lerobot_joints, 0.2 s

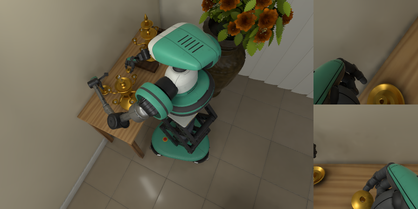R joints 53 36 -71 106 25 -54 90, 514 20 857, 5 52 -85, 100 -9 0, 23, tips 16 20 124, 15 70 125, 6 45 63, -10 43 56, -22 42 51. L joints 40 34 -32 76 44 -56 8, 617 241 802, -2 -10 -100, -98 19 0, 34, tips 15 -13 124, 15 -80 125, 6 -43 74, -10 -40 66, -21 -39 59. Torso joints 270. Base. Camera -317 461 2022, 36 -28 -89, -74 -67 -9
{"right_j1.pos": 52.7, "right_j2.pos": 35.5, "right_j3.pos": -70.7, "right_j4.pos": 105.5, "right_j5.pos": 24.5, "right_j6.pos": -53.6, "right_j7.pos": 90.0, "right_grip.pos": 24, "right_thumb_x.pos": 15.5, "right_thumb_y.pos": 19.5, "right_thumb_z.pos": 124.3, "right_index_x.pos": 15.0, "right_index_y.pos": 70.2, "right_index_z.pos": 125.4, "right_middle_x.pos": 6.2, "right_middle_y.pos": 44.8, "right_middle_z.pos": 63.1, "right_ring_x.pos": -10.0, "right_ring_y.pos": 43.3, "right_ring_z.pos": 55.7, "right_little_x.pos": -21.9, "right_little_y.pos": 41.8, "right_little_z.pos": 50.7, "left_j1.pos": 39.8, "left_j2.pos": 33.7, "left_j3.pos": -31.7, "left_j4.pos": 76.0, "left_j5.pos": 44.3, "left_j6.pos": -56.3, "left_j7.pos": 7.8, "left_grip.pos": 35, "left_thumb_x.pos": 14.7, "left_thumb_y.pos": -13.0, "left_thumb_z.pos": 124.2, "left_index_x.pos": 15.0, "left_index_y.pos": -80.4, "left_index_z.pos": 124.9, "left_middle_x.pos": 6.3, "left_middle_y.pos": -43.3, "left_middle_z.pos": 73.9, "left_ring_x.pos": -9.6, "left_ring_y.pos": -40.3, "left_ring_z.pos": 65.6, "left_little_x.pos": -21.2, "left_little_y.pos": -38.9, "left_little_z.pos": 59.4, "t1.pos": 270.1, "forward.pos": 0.0, "left.pos": 0.0, "turn_left.pos": 0.0}

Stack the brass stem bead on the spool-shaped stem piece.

{"right_j1.pos": 58.3, "right_j2.pos": 36.6, "right_j3.pos": -70.5, "right_j4.pos": 109.3, "right_j5.pos": 34.9, "right_j6.pos": -54.8, "right_j7.pos": 82.4, "right_grip.pos": 8, "right_thumb_x.pos": 17.3, "right_thumb_y.pos": 31.7, "right_thumb_z.pos": 122.2, "right_index_x.pos": 16.7, "right_index_y.pos": 57.3, "right_index_z.pos": 122.4, "right_middle_x.pos": 6.1, "right_middle_y.pos": 44.8, "right_middle_z.pos": 63.4, "right_ring_x.pos": -10.1, "right_ring_y.pos": 43.6, "right_ring_z.pos": 55.5, "right_little_x.pos": -21.5, "right_little_y.pos": 41.7, "right_little_z.pos": 51.0, "left_j1.pos": 39.8, "left_j2.pos": 33.7, "left_j3.pos": -31.7, "left_j4.pos": 76.0, "left_j5.pos": 44.3, "left_j6.pos": -56.3, "left_j7.pos": 7.8, "left_grip.pos": 35, "left_thumb_x.pos": 14.8, "left_thumb_y.pos": -13.4, "left_thumb_z.pos": 124.2, "left_index_x.pos": 15.0, "left_index_y.pos": -79.8, "left_index_z.pos": 124.9, "left_middle_x.pos": 6.3, "left_middle_y.pos": -43.3, "left_middle_z.pos": 74.0, "left_ring_x.pos": -9.7, "left_ring_y.pos": -40.4, "left_ring_z.pos": 65.6, "left_little_x.pos": -20.9, "left_little_y.pos": -38.8, "left_little_z.pos": 59.4, "t1.pos": 270.1, "forward.pos": 0.2, "left.pos": 0.0, "turn_left.pos": 0.0}
